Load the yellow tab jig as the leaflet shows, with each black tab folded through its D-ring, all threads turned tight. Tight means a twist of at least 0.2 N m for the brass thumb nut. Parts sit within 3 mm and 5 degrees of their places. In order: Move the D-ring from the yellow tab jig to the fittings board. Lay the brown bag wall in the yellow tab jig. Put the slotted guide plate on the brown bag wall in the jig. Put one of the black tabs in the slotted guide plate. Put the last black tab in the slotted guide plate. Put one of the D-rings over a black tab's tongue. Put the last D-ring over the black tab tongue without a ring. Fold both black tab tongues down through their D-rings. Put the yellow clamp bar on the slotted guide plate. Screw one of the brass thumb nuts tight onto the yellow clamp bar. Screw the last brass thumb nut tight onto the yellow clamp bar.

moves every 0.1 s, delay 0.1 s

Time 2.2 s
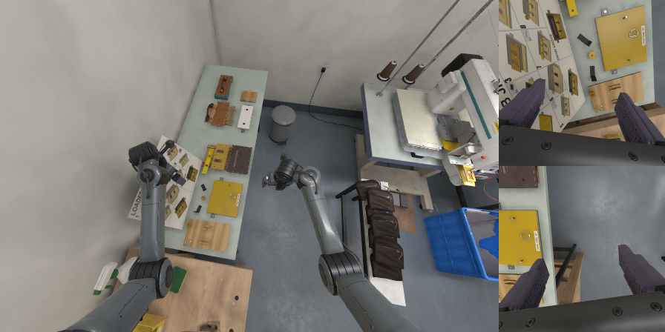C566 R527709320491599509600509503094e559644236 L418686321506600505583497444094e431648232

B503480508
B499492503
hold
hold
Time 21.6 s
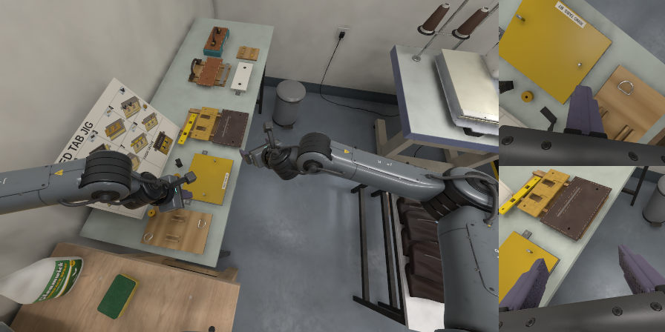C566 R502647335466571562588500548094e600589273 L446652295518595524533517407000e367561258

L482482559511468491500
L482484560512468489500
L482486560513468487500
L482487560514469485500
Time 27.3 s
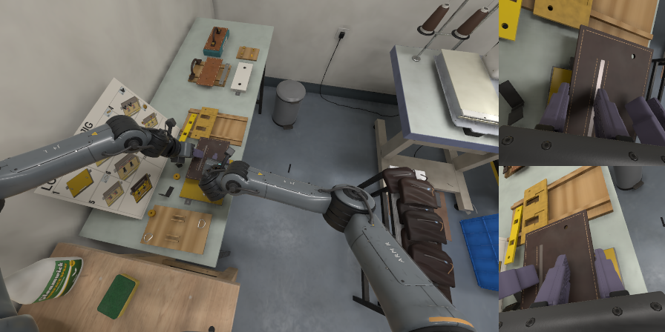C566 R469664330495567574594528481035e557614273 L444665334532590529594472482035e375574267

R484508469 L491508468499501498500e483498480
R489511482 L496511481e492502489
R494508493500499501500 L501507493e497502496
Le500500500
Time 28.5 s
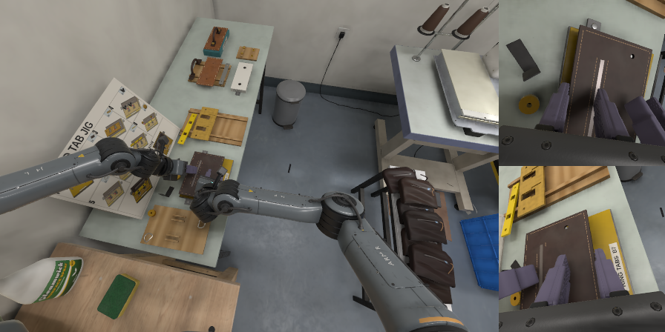C566 R464670318495568573594528481035e553618270 L440671322533590528594471482035e367574258

R497504500 L504505499
R497502499 L504503499
L504501499
hold
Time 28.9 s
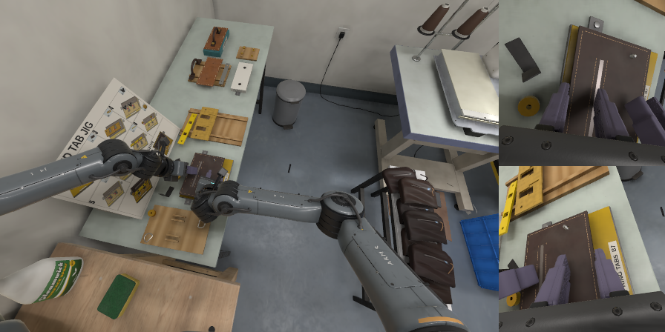C566 R464672318495568573594528481035e553618270 L440673322533590528594471482035e368575258

R497499500
hold
R497497500 L504497499
R497495500 L504495499
R497493500 L504494500
R497493499 L504494500
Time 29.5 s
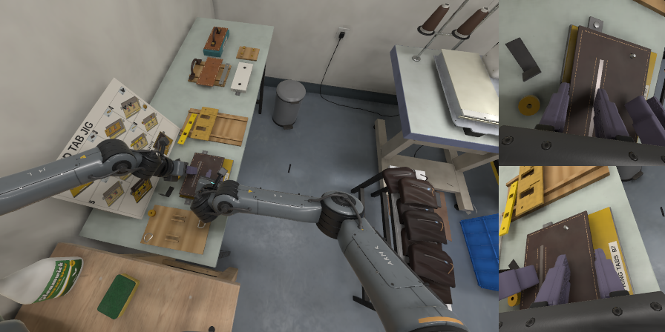C566 R464671318495568573594528481035e553618270 L439672322533590528594472482035e367575258

R497495499 L504495499
hold
hold
hold
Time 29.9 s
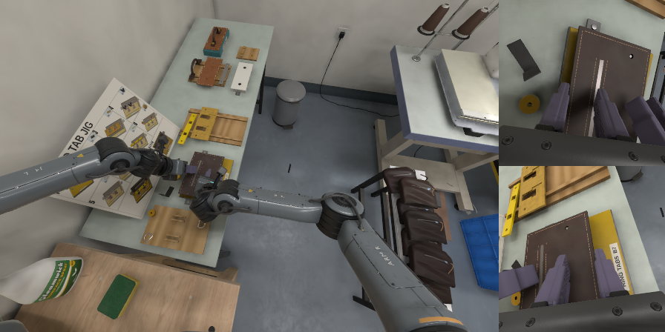C566 R464669318495568573594528481035e553618270 L440670322533590528594471482035e367574258

hold
L504500499
R498501500 L504502499
R498503500 L504503499
R497504500 L504505499
R497504500 L504506499
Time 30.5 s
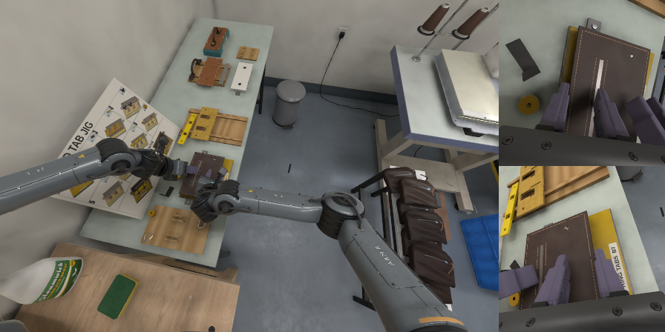C566 R464671318495568573594528481035e553618270 L440671322533590528594471482035e367575258

R497502499
hold
hold
R497497500 L504498500
R497495500 L504496500
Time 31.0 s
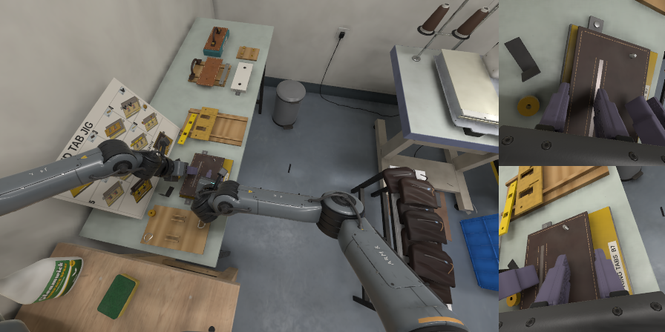C566 R464672318495568573594528481035e553618270 L440673322533590528594472482035e368575258

R497494499 L504493500
R497493499 L504493499
L504495499
hold
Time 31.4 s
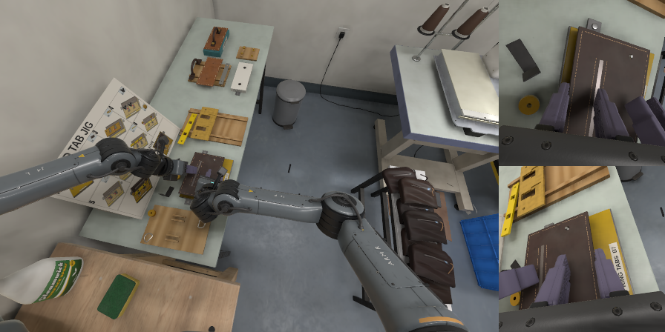C566 R464670318495568573594528481035e553618270 L440671322533590528594472482035e367575258

hold
R497498500
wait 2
R496499500 L503500500
R496501500 L503501500
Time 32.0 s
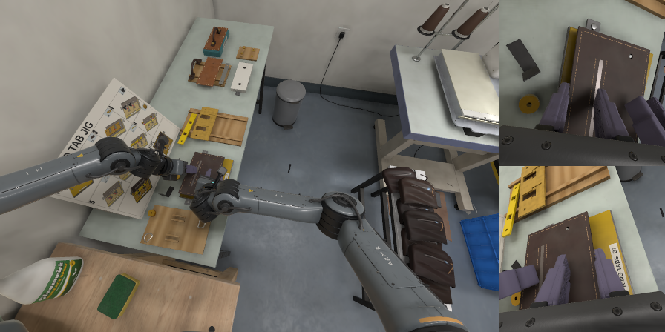C566 R464669318495568573594528481035e553618270 L440670322533590528594472482035e367574258

R497503500 L503503499
R497504500 L504505499
R497505500 L504506499
hold
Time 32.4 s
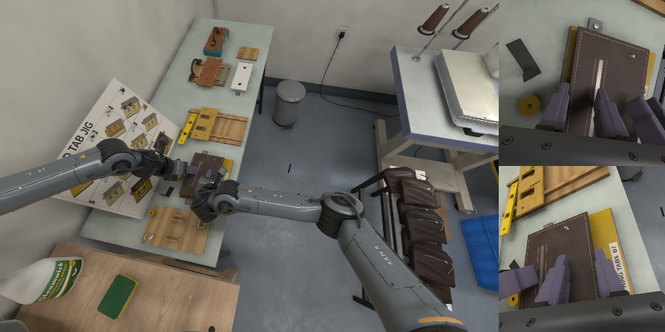C566 R464671318495568573594528481035e553618270 L439672322533590528594471482035e367575258

hold
R497499499
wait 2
R497497500 L504498500
R497495500 L504495500
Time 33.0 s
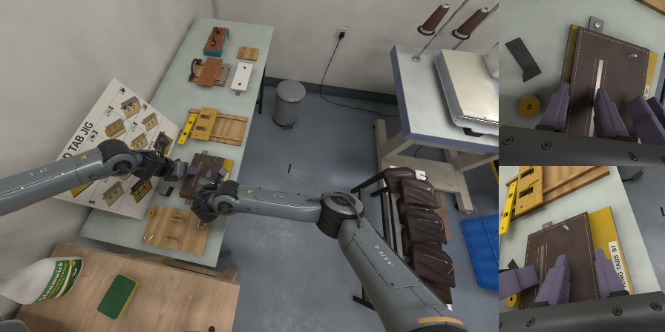C566 R464672318495568573594528481035e553618270 L439673322533590528594471482035e367576258

R497493499 L504493500
R497493499 L504493499
R497495500 L504495499
hold
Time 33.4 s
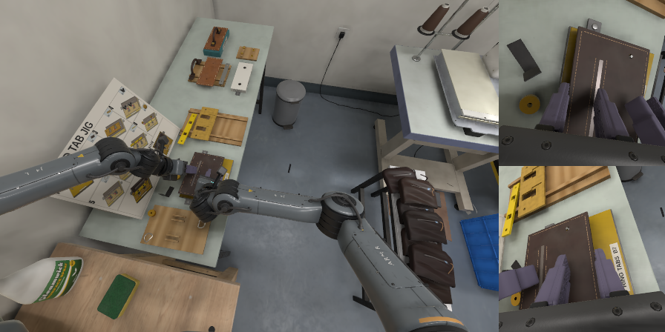C566 R464670318495568573594528481035e553618270 L439670322533590528594472482035e367575257

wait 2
R497499499
R498499499500500501500 L505500500499501499500
R498501499 L505502500
R497503500 L504503500
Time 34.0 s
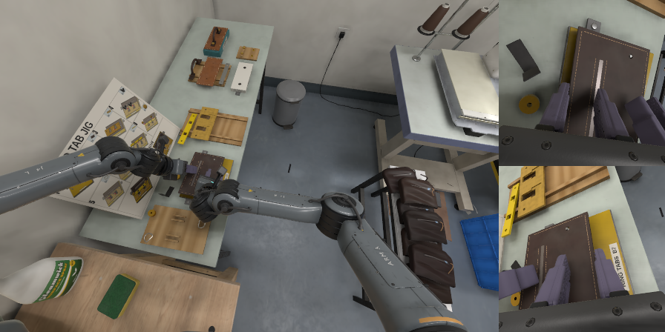C566 R464670318495568573594528480035e553618270 L440671322532591527594472482035e367575258

R497504500 L504505499
R497504499 L504505499
R497502499 L504503500
hold
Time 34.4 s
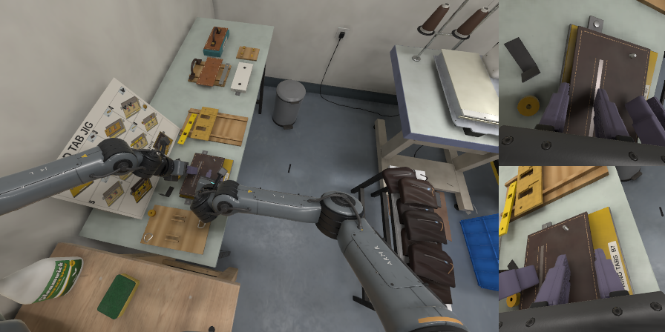C566 R464672318495568573594528480035e553618270 L440673322533591527594472482035e368576258

hold
hold
R497497500 L504497499
R497495500 L504495499
R497493499 L504494500
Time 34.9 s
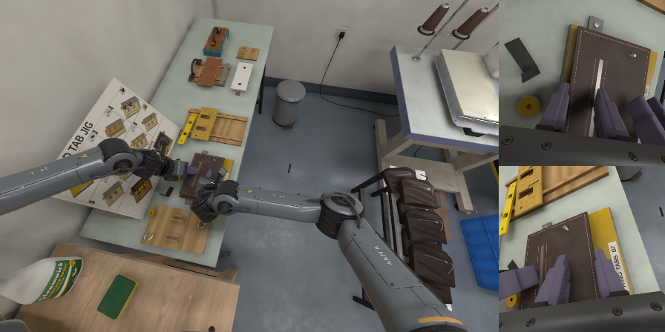C566 R464671318495568573594528480035e553618270 L440672322533591527594472482035e368576258

R497493499 L504493500
hold
hold
R497498500
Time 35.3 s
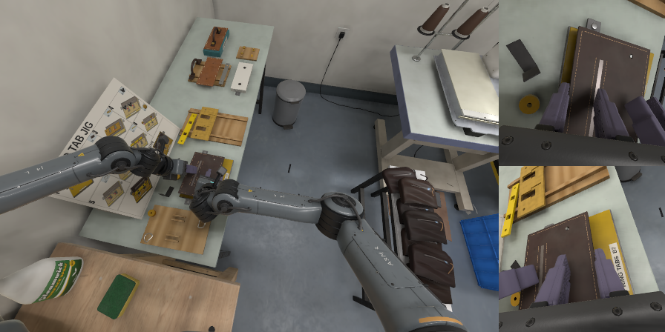C566 R464669318495568573594528480035e553618270 L440670322533590527594472482035e367575258

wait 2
R497500499502499502500 L504500499502500498500
R496501499504499501500 L503500499504500498500
R497501499505499501500 L504501499504501498500
R496501499504500501500 L503502499504501498500
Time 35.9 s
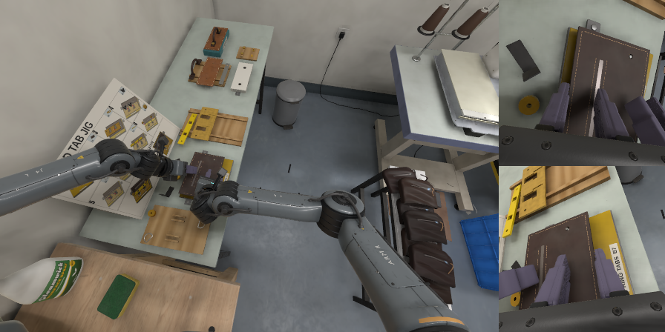C566 R464670318495566575594528481035e553617271 L440671322533589530594472481035e366575257

R497502500504500500500 L504503499504500498500
R497503499504499500500 L504504499504500498500
R497504499 L504505499
R497505500 L504505499
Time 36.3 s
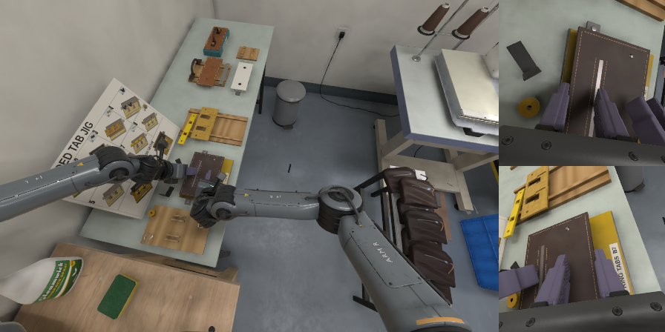C566 R464671318496561579594528483035e551614273 L440672322534587536594472480035e365577254

hold
hold
hold
R497501499 L504502499
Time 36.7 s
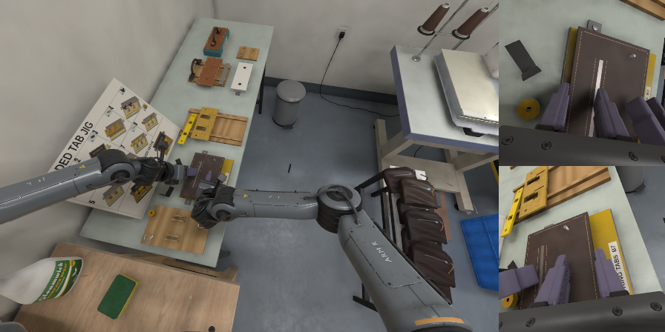C566 R464673318496561579594528483035e551613273 L439674322534587536594472479035e365577254

R497503499 L504504499
R497504499 L504504499
R497503500 L503503499
R501501499 L500502500
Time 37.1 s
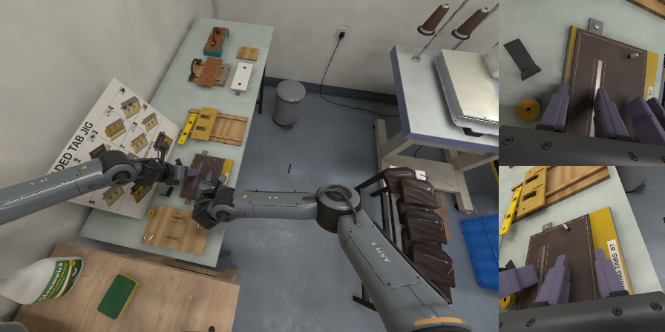C566 R464674318496561580594528483035e550613273 L440675322534587536594472479035e366578255

R504501498 L497502501
R504501498 L496501501
R503501499
hold
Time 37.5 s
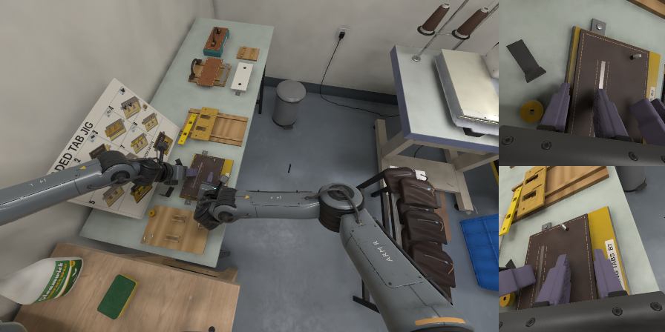C566 R465674317495560580594529484033e552613274 L438676323535587536593471479034e365578254

hold
R503489495 L500491498
R506476492499498499500 L502483496
R513465495498493496500 L513483491
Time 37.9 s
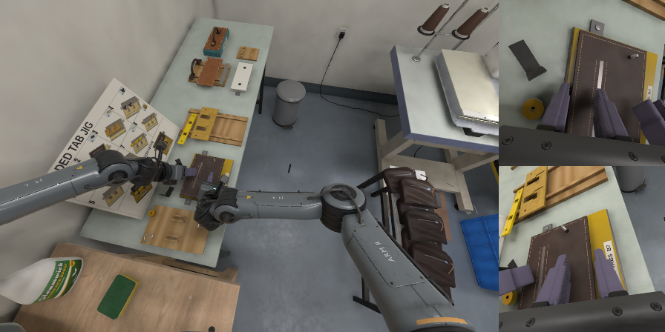C566 R465671316494561579594529484034e553613273 L438673322535586536593471479034e365578253

R523459502498487493500 L525488485
R534463512498483491500 L531493482e506499509
R540471520497481490500 L530497481e507499511
R542477525498480490500 L528500482
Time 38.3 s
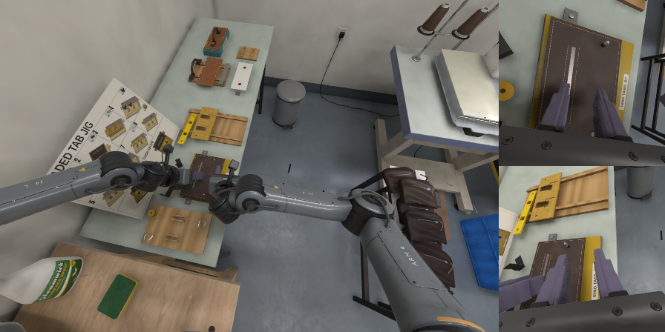C566 R477655318485565575598518504034e568616271 L449668315535587536593471479034e365576255

R542483527499479491500 L527503482
R540487528499479491500 L523506485
R537491526499481492500 L517508490
R526495519500484495500 L507506494
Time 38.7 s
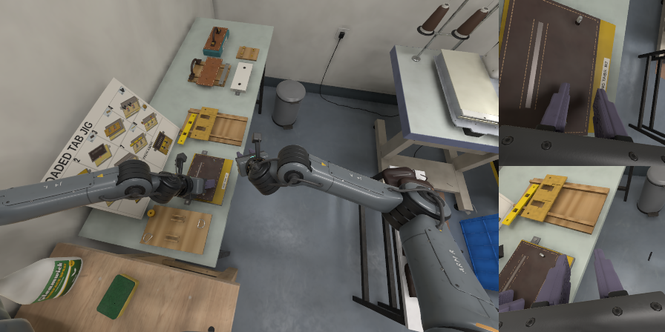C566 R495647330472569567594504535034e589606271 L460670308535586536593471479034e369578260

R516497512500488497500 L501502498
R508499506500494498500
hold
hold
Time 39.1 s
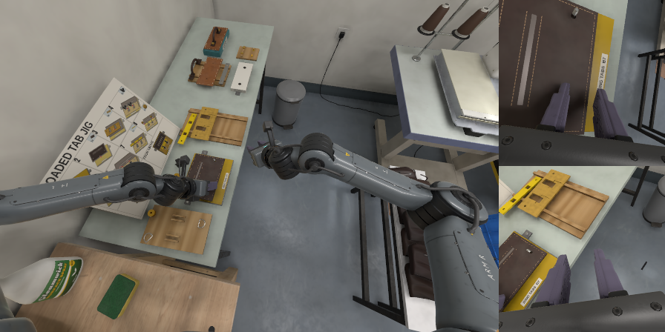C566 R502646335466571562588500548034e600599269 L461671307535587536593471479034e370580261

hold
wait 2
L500502500
L500505500
L500506499
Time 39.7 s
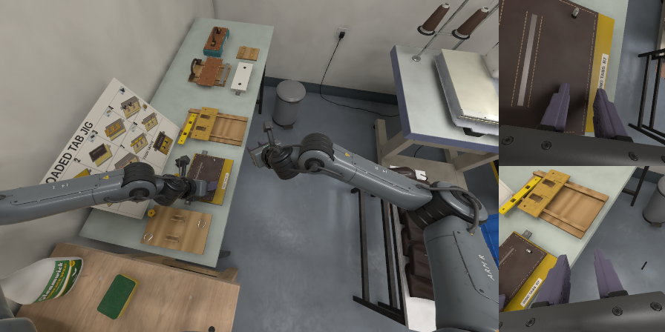C566 R502646335466571562588500548034e599599269 L461671307535587536593471479034e370580261

L500505498
hold
L500504497
hold
L500504498
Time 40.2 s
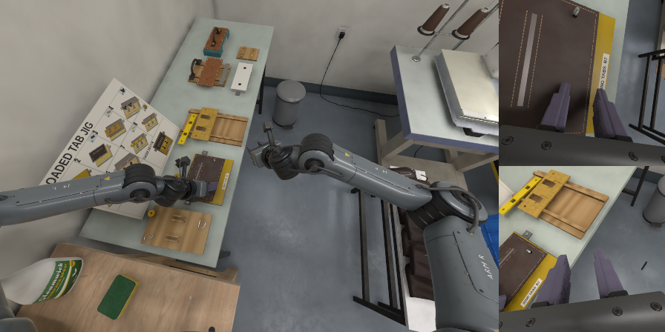C566 R502646335466571562588500548034e599599269 L461672307535586537593471479034e370580261

L500504499
hold
R500500500 L500503500
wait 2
L500503499
L499503499
L498503498
L497503498
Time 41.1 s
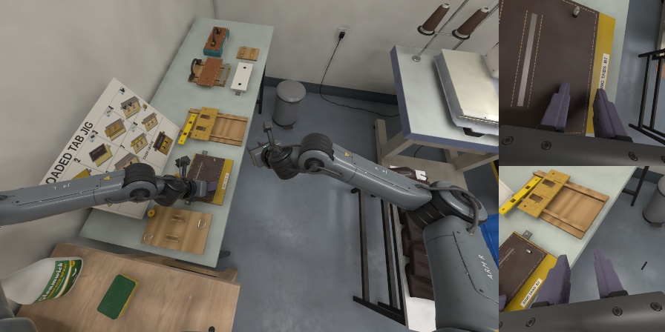C566 R502646335466571562588500548034e599599269 L461672307535586536593471479033e370580261

L498503498
L500503498
L503500499
L504501500
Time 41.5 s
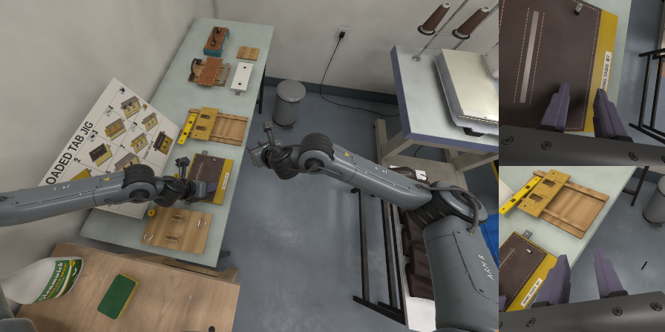C566 R502646335466571562588500548034e599599269 L460673307535587536593471479034e370580260

L502502500
L500503500
L498503501
hold
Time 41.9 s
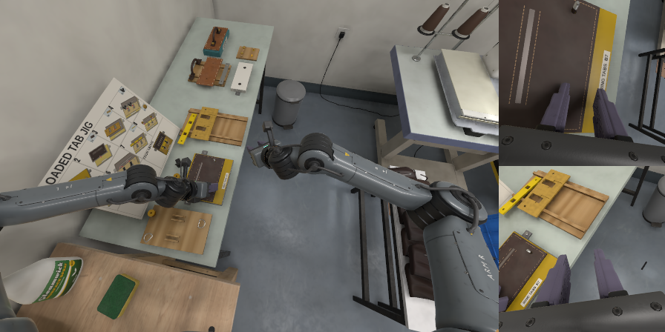C566 R502646335466571562588500548034e599599269 L461673307535587536593471479034e371581261

L499501501
L500501500
hold
hold
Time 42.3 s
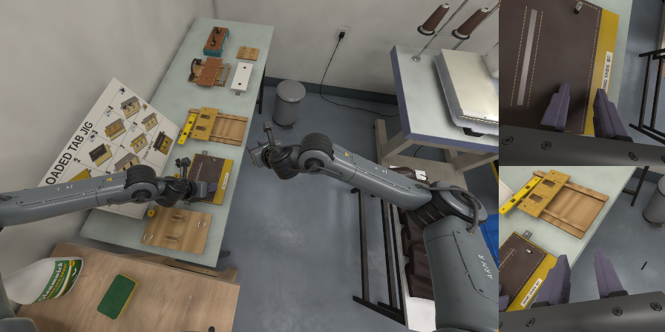C566 R502646335466571562588500548034e599599269 L461674307535587536593471479034e371581261

hold
L497487501501500500500
L494474506502500501503
L490469524505499502500
L489471542507499504519
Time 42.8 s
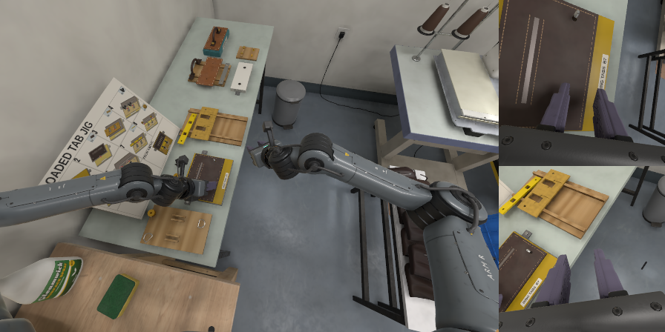C566 R502646335466571562588500548034e599599269 L459668308534586537594472479034e369579259

L488477553508499504500e507488510
L489484558509499504538e510491513
L489491560509498505500e513497516
L490495560508498505540e516499518
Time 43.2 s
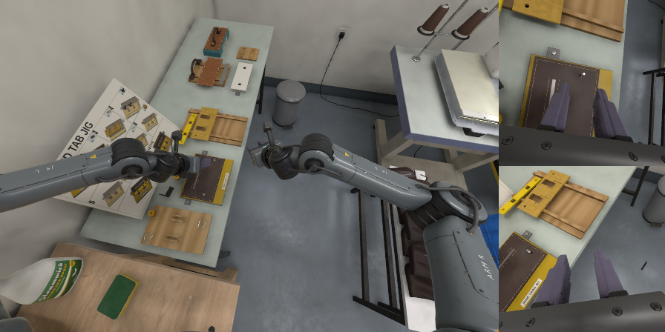C566 R502647335466571562588500548034e599599269 L454658330529583548595480477034e372574263

L491497560508499504540e519502518
L491500561509499504534e522504519
L491505559508498505500e525507520
L492508558508498505500e529508521
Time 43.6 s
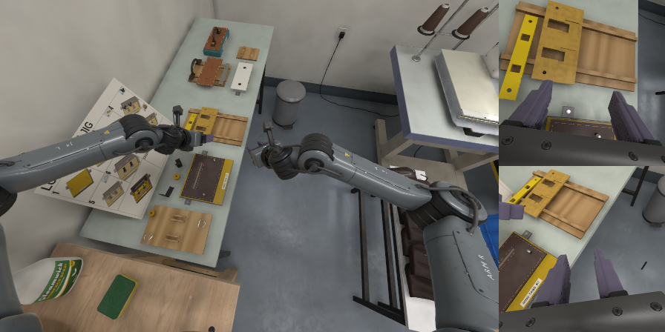C566 R502646335466571562588500548034e599599269 L450657357522578559597489477084e380574271

L494513555508498504500
L495517549507498504500
L497519533505499503500
L499517518
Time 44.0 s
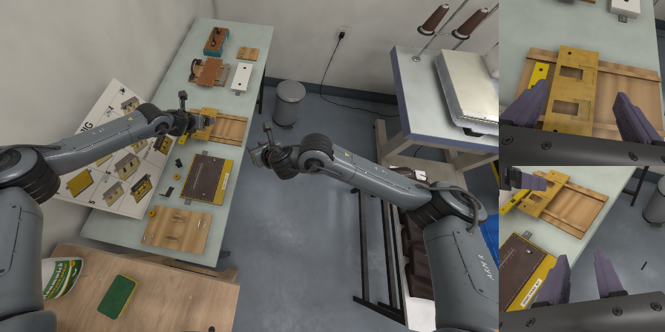C566 R502646335466571562588500548034e599599269 L447662381515573567598498479089e394579280

L499511507502500501500
hold
hold
hold
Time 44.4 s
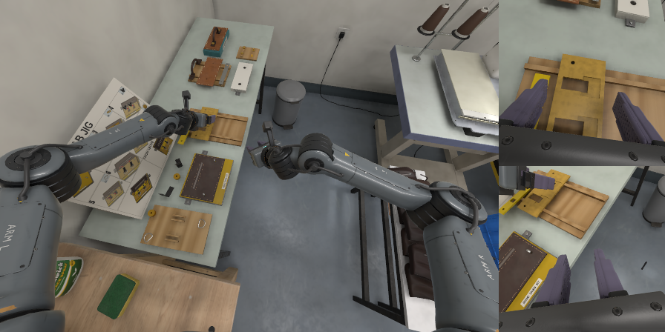C566 R502647335466571562588500548034e599599269 L447667386514571569598501479089e398583282

L501510503499499499500
L501519507
L502520507
L502516505
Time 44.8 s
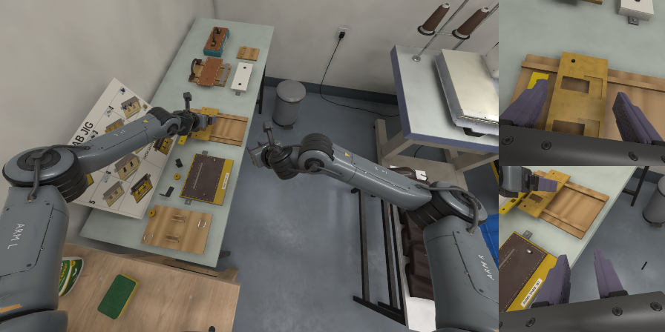C566 R502647335466571562588500548034e599599269 L447671388514571569598500480089e402586283

L500509503
hold
hold
L500499500501500500460
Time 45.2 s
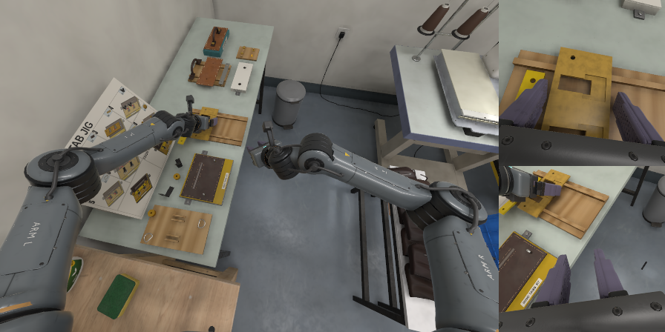C566 R502647335466571562588500548034e599599269 L447675389514571569598500480089e405589283

L500499500500500500460
L500500500500500500460
L500500501
hold
